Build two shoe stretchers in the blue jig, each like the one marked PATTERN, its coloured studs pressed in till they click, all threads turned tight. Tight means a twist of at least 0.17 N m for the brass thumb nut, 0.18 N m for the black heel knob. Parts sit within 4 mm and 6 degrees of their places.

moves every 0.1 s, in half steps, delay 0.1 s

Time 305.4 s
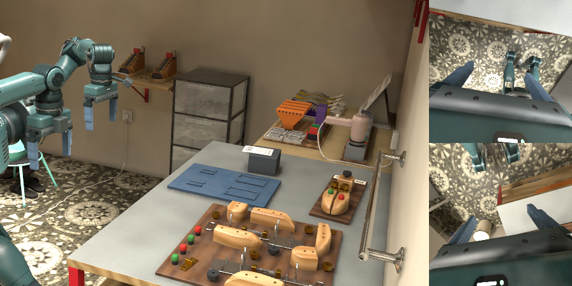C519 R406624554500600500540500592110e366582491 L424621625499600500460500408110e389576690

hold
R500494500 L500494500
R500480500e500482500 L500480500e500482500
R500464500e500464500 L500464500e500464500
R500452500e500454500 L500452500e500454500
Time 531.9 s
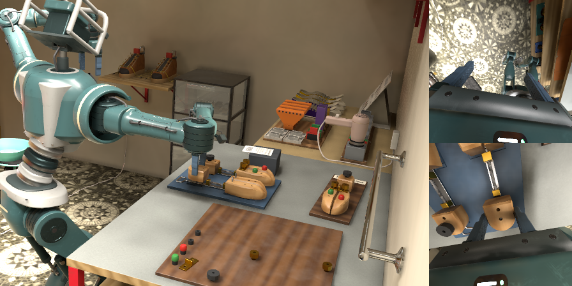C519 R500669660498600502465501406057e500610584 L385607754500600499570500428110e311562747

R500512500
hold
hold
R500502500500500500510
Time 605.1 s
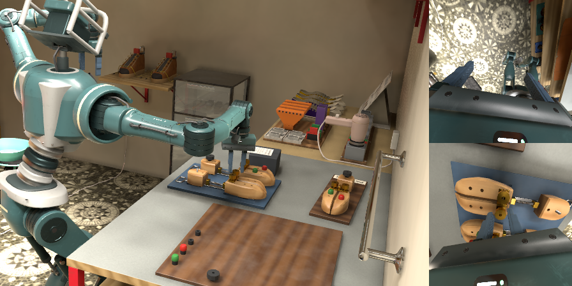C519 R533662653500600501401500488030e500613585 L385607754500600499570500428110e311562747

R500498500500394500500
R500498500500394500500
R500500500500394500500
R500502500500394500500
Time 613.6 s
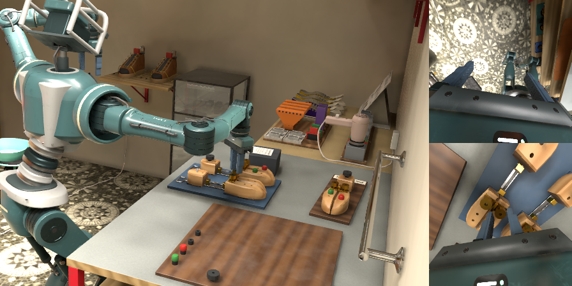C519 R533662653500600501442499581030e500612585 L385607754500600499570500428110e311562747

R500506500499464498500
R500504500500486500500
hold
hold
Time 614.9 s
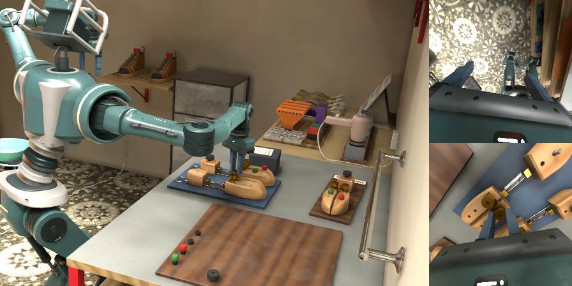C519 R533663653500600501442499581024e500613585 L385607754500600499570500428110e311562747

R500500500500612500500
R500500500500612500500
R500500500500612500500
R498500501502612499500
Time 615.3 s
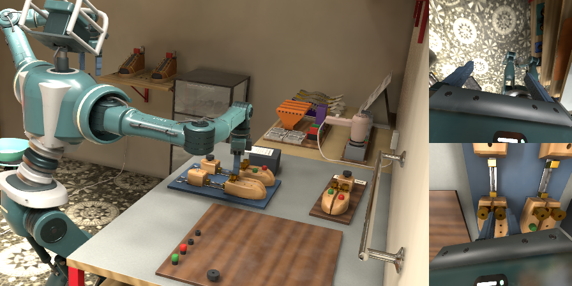C519 R533663653500600501521499598024e500612585 L385607754500600499570500428110e311562747

R498500501502612499500
R498500501503612501500
R498500501503614501500
R498500501502614499500
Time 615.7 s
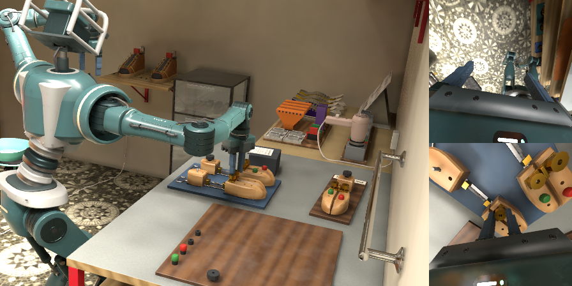C519 R533663653500600501586499552024e500613585 L385607754500600499570500428110e311562747

R500500500500614500500e501496502
R501500502500612500500
R501500502502612499500
R501500502502612499500
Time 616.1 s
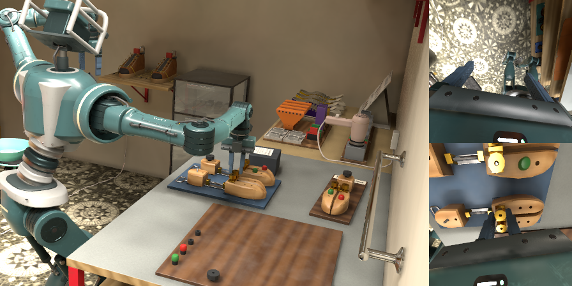C519 R533663653500600501596500471024e500612585 L385607754500600499570500428110e311562747

R501500502502612499500
R501500502500612500500
R501500502500614500500e502492499
R500500500502612499500
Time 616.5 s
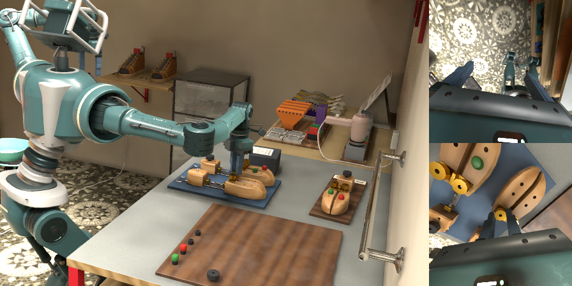C519 R533663653500600501544501410024e500613585 L385607754500600499570500428110e311562747

R500500500502614499500
R500500500500612500500
R500500500500612500500
R500500500500612500500
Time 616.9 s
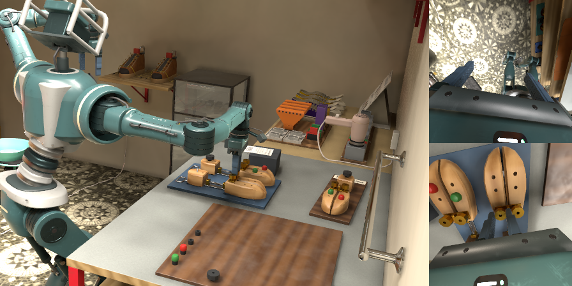C519 R533663653500600501463501407024e500612585 L385607754500600499570500428110e311562747

R500500500500614500500
R500500500502612499500
R500500500502614499500
R500500500501612502500
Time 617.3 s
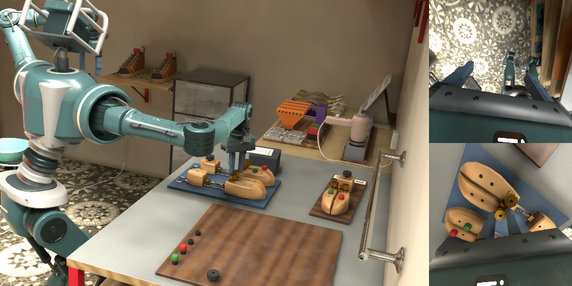C519 R533663653501600501407501465024e500613585 L385607754500600499570500428110e311562747

R500500500501588502500
R500500500500544500500
Re501490497
hold
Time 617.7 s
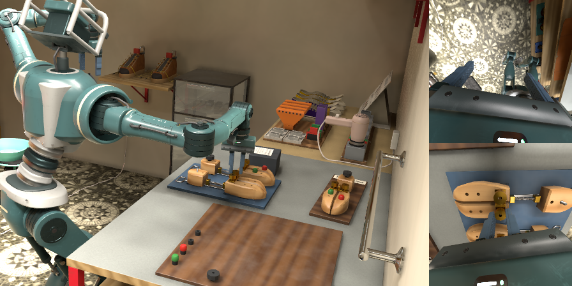C519 R533663653500600501401500514023e500613585 L385607754500600499570500428110e311562747

hold
hold
R500500500500500500510
R500500500500500500507
hold
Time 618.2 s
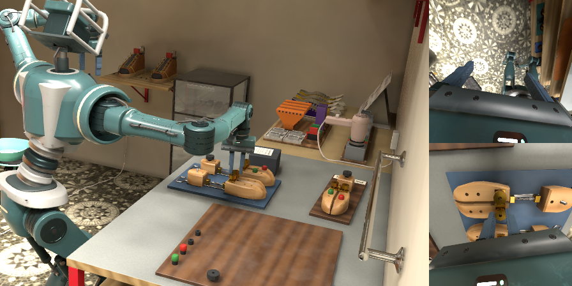C519 R533663653500600501401500514023e500612585 L385607754500600499570500428110e311563747

hold
R500496500500490500500
R500492500500476500500
R500492500500450500500
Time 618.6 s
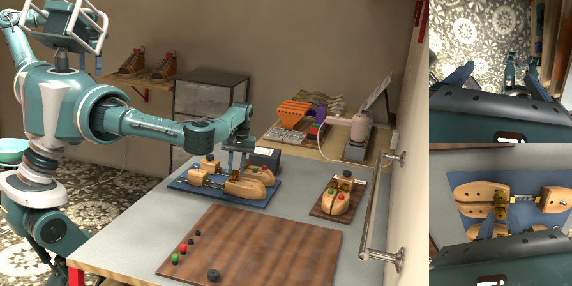C519 R533663653500600501401500512030e500612585 L385607754500600499570500428110e311563747

R500494500499418498500
R500498500499396498500
R500498500500390500500
R500500500500388500500
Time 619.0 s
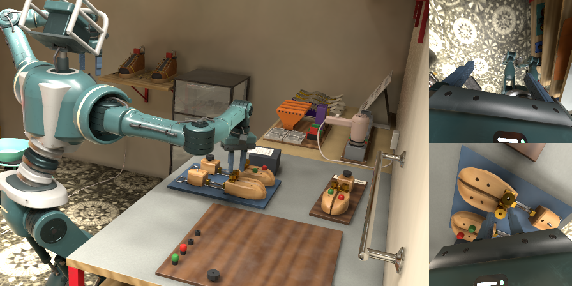C519 R533662653501600501409501459030e500612585 L385607754500600499570500428110e311563747

R500500500500388500500
R500500500498388501500
R500500500498388501500
R500500500500388500500
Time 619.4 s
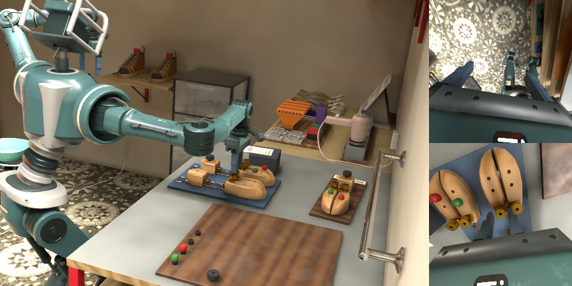C519 R533662653500600501468501405030e500613585 L385607754500600499570500428110e311563747

R500500500500388500500e500496500
R500502500500388500500
R500504500500388500500
R500504500500388500500
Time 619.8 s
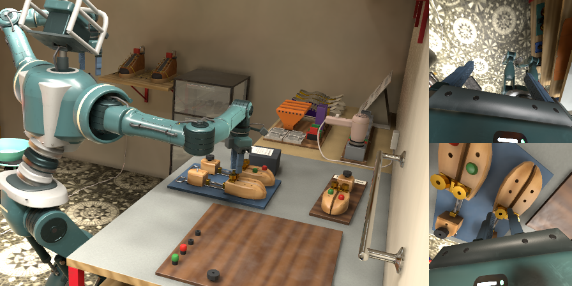C519 R533662653500600501548501412030e500612585 L385607754500600499570500428110e311562747

R500502500500388500500
R500500500500388500500
R500498500500388500500e502492499
R500500500500404500500
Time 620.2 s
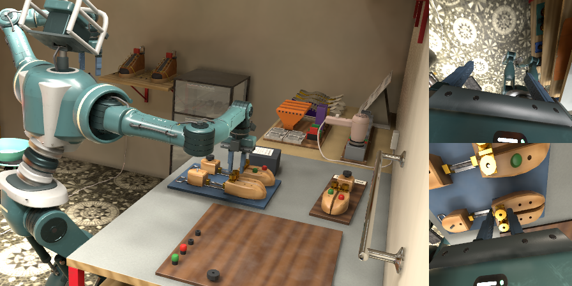C519 R533662653500600501597500476030e500613585 L385607754500600499570500428110e311562747

R500504500500434500500
R500508500500462500500
hold
hold
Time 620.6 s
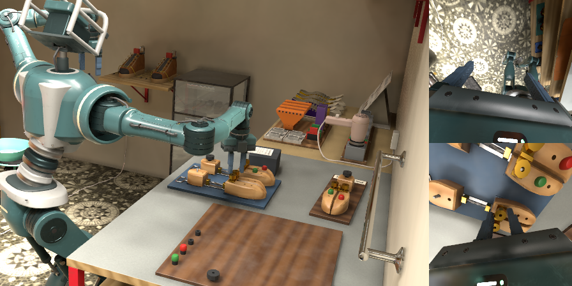C519 R533663653500600501596499528030e500612585 L385607754500600499570500428110e311562747

hold
R502500499500500500489
hold
R500500500
hold
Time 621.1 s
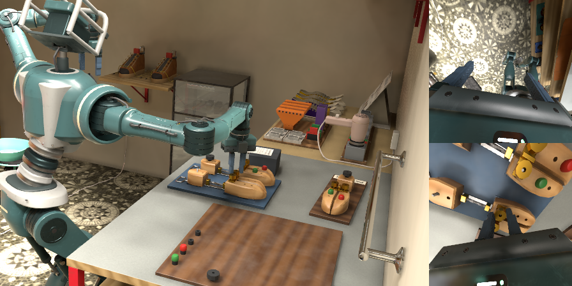C519 R533663653500600501596500529025e500612585 L385607754500600499570500428110e311562747

R500500500500522500500
R500500500500564500500
R500500500500594500500
R500500500500602500500
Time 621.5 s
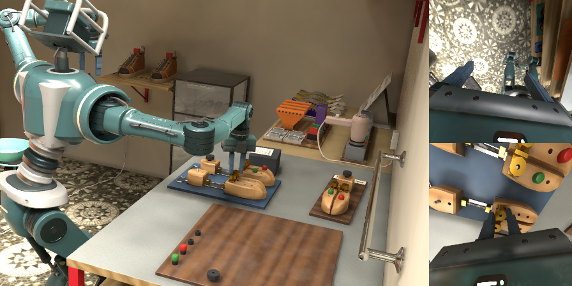C519 R533663653500600501600500509024e500612585 L385607754500600499570500428110e311562747

R500500500500602500500
R500500500500604500500
R500500500500602500500
R500500500500602500500e500496500
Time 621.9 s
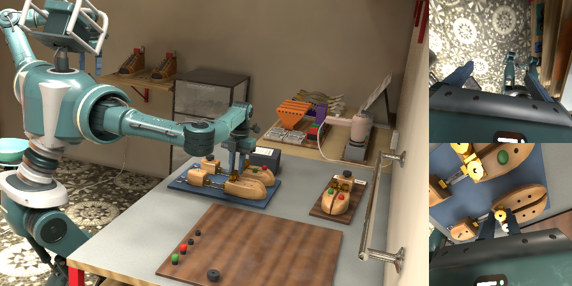C519 R533663653500600501578501438024e500613585 L385607754500600499570500428110e311562747

R500500500502604499500
R500500500502604499500
R500500500500604500500
R500500500500604500500
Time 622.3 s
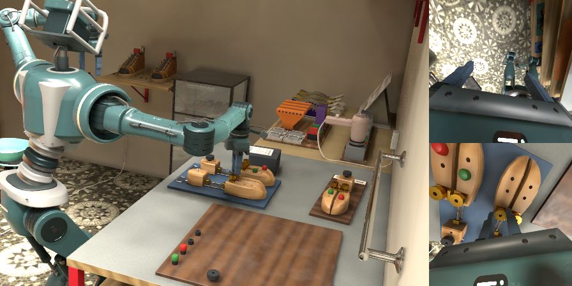C519 R533663653501600501514501401024e500613585 L385607754500600499570500428110e311562747

R500500500500602500500
R500500500500604500500
R500500500502604499500e501492497
R500500500502602499500
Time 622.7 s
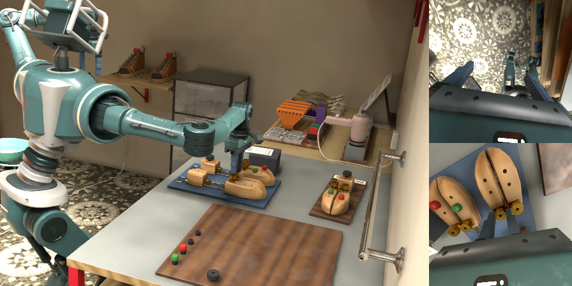C519 R533663653500600501442501419024e500613585 L385607754500600499570500428110e311562747

R500500500500602500500
R500500500500602500500
R500500500502580499500
R500500500500540500500
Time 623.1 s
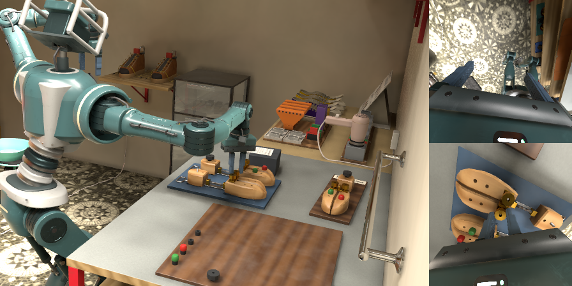C519 R533663653500600501402501481024e500612585 L385607754500600499570500428110e311562747

hold
hold
R500500500500500500510
R500500500500500500506
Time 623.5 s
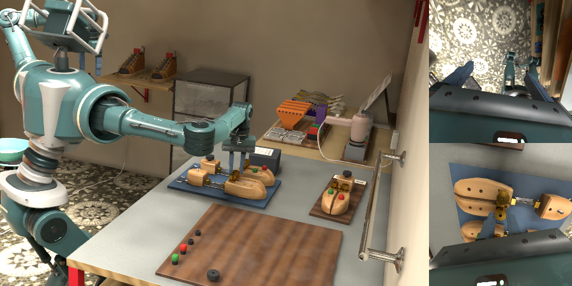C519 R533663653500600501400500499024e500613585 L385607754500600499570500428110e311562747

hold
hold
R500500500500496500500
R500494500500484500500
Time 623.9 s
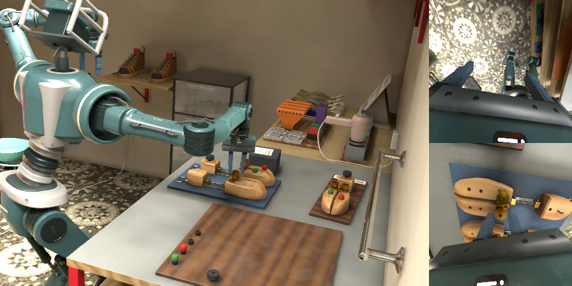C519 R533663653500600501400500499030e500613585 L385607754500600499570500428110e311562747

R500490500500466500500
R500492500500438500500
R500496500500414500500
R500498500500402500500
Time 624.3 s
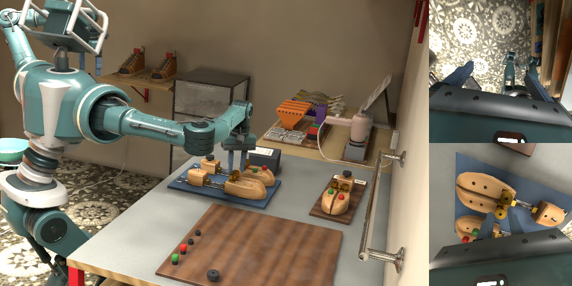C519 R533662653501600501404501473030e500612585 L385607754500600499570500428110e311562747

R500500500500400500500
R500500500500398500500
R500500500500400500500e501496502
R500500500500398500500
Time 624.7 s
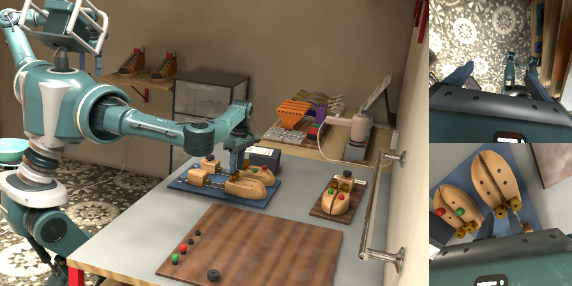C519 R533662653500600501446501416030e500613585 L385607754500600499570500428110e311562747

R500500500500400500500
R500502500498400501500
R500500500499400498500
R500502500500398500500
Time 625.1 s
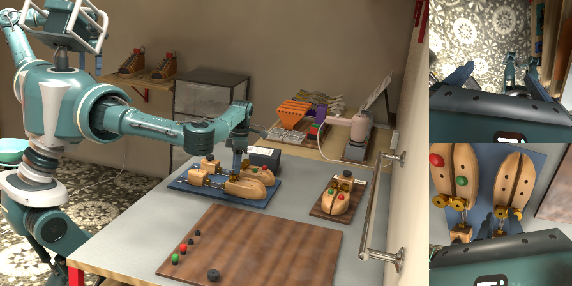C519 R533662653500600501517501402030e500613585 L385607754500600499570500428110e311562747

R500504500500404500500
R500506500500424500500
R500508500500450500500e502492499
R500506500500476500500e500492500
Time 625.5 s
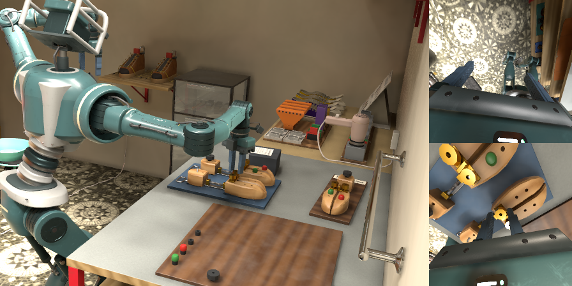C519 R533662653500600501575501434030e500613585 L385607754500600499570500428110e311562747

R500502500500492500500
hold
hold
R500500500500500500485
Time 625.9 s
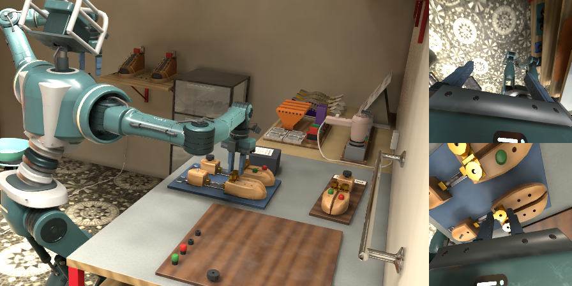C519 R533663653500600501582500443030e500612585 L385607754500600499570500428110e311562747

hold
hold
hold
hold
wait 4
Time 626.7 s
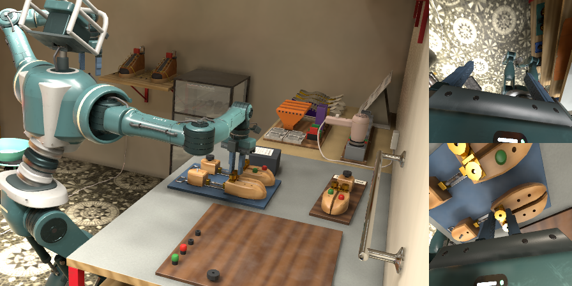C519 R533663653500600501582500443023e500612585 L385607754500600499570500428110e311562747

hold
R500500500500508500500
R500500500500544500500
R500500500500582500500
R500500500500600500500
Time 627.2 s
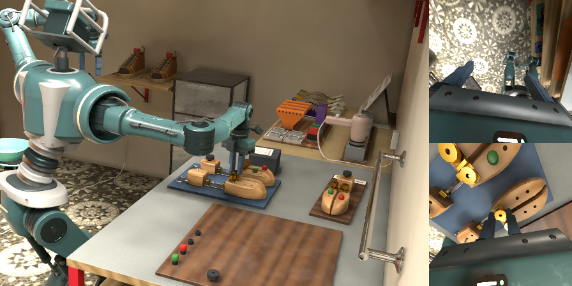C519 R533663653500600501567501426023e500612585 L385607754500600499570500428110e311562747

R500500500502604499500
R500500500502606499500
R500500500500606500500
R500500500500604500500
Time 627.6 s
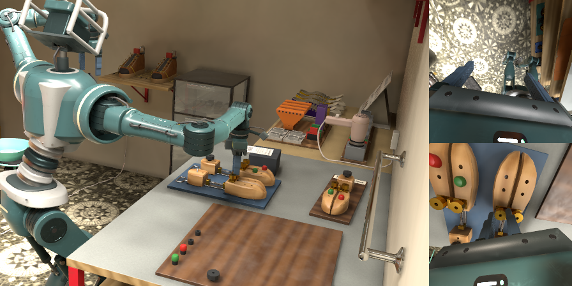C519 R533663653501600501498501400023e500613585 L385607754500600499570500428110e311562747

R500500500502606499500
R500500500502604499500e501492497
R500500500500606500500
R500500500500604500500
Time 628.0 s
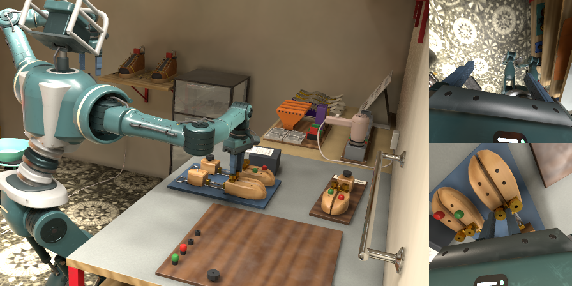C519 R533663653500600501429501430023e500612585 L385608754500600499570500428110e311562747

R500500500502598499500
R500500500502564499500
R500500500500526500500
hold
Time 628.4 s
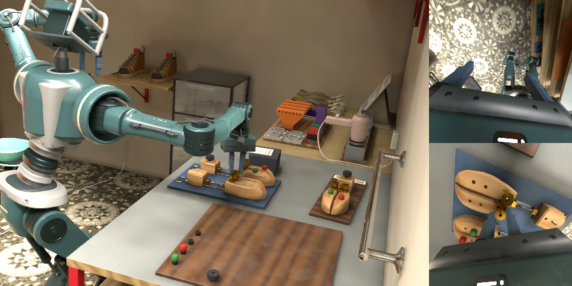C519 R533663653501600501403501478024e500613585 L385607754500600499570500428110e311562747

hold
R500500500500502500518
hold
hold
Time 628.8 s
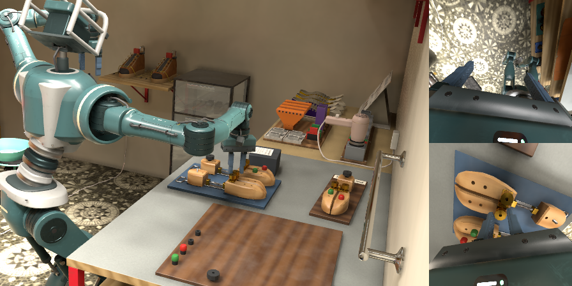C519 R533663653500600501402501479032e500613585 L385607754500600499570500428110e311562747

hold
R499496498
R498478494500496500500
R498460482500488500500
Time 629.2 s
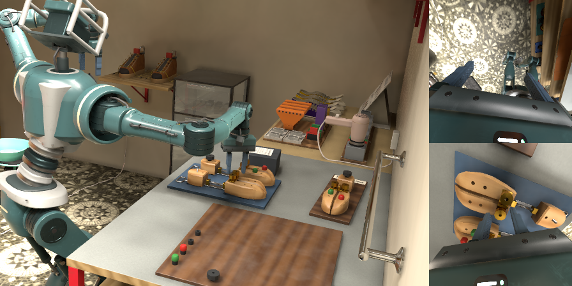C519 R533663653500600501402500479042e500612585 L385607754500600499570500428110e311562747

R493460448500476500500
R488468410500462500500
R486480388501456502500
R486492381501454502500
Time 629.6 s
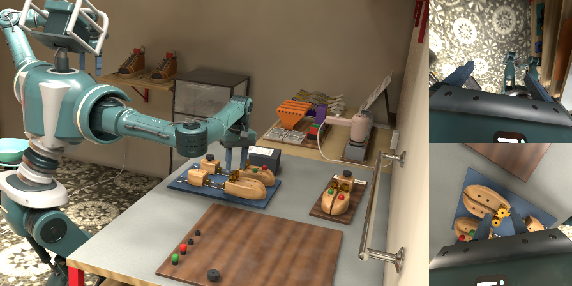C519 R531655639501600501409501459042e496611576 L385607754500600499570500428110e311562747

R484498378498452501500
R484498378498450501500
R483500376498450501500
R484500378498452501500
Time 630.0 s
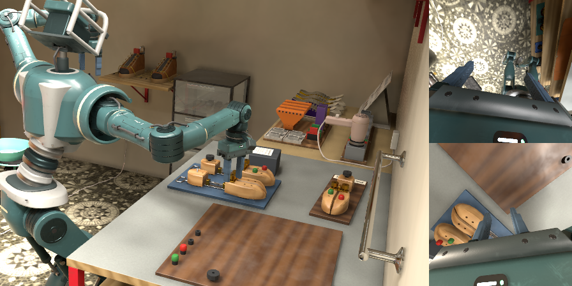C519 R528654613500600501429501430042e480609558 L385607754500600499570500428110e311562747

R484500378498452501500e419500447
R484500378500452500500
R484500378500452500500
R484500375498450501500
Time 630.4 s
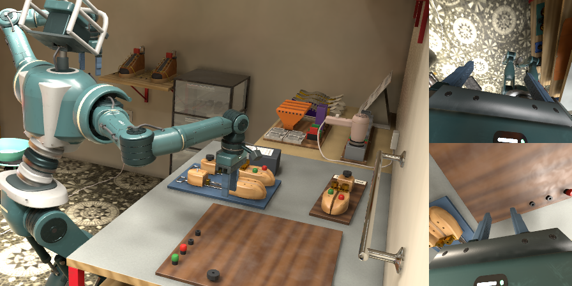C519 R524654587500600501457501410042e463608547 L385607754500600499570500428110e311562747

R484500378498450501500e442500480
R484500378498450501500e447502484
R485500379500452500500e456504487
R483500376500452500500e459500491
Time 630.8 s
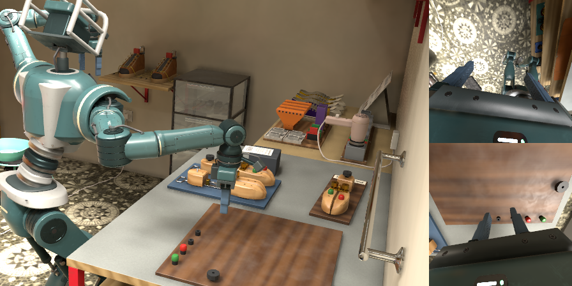C519 R521654561500600500492500400042e450608542 L385607754500600499570500428110e311563747

R483504380500450500500e472500494
R483506380498450501500e479500497
R485518384498452501500e492504498
R486536393498454501500
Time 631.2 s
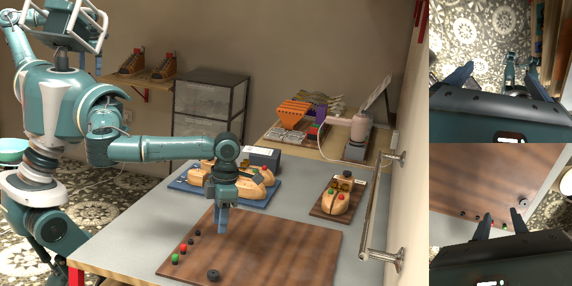C519 R518655535500600501527501404042e443608541 L385607754500600499570500428110e311562747

R489554419500458500500
R493562448500464500500
R498554475497472499500
R501540490497482499500
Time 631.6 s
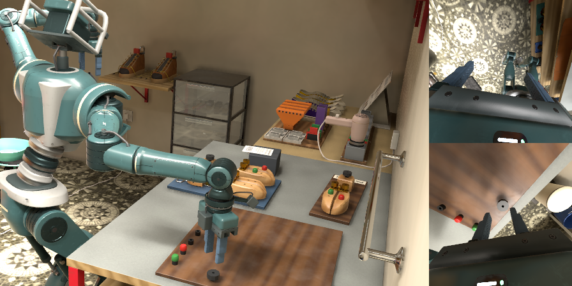C519 R516667519500600501553501415042e443610541 L385607754500600499570500428110e311562747

R501522497500490500500
R500508500
hold
R501500502
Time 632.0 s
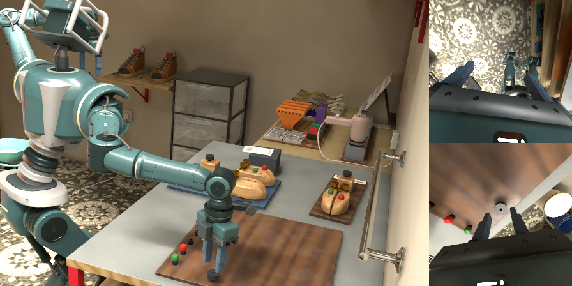C519 R516671518500600500558500419042e444612541 L385607754500600499570500428110e311562747

R501502502
R503516501500502500500
R504528500499504498500e503516501
R502532499
R500528500
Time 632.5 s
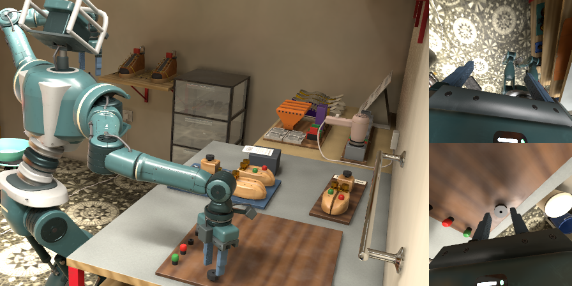C519 R516674519500600500557500418042e444613541 L385608754500600499570500428110e311562747

R500516500
R500506500
hold
hold
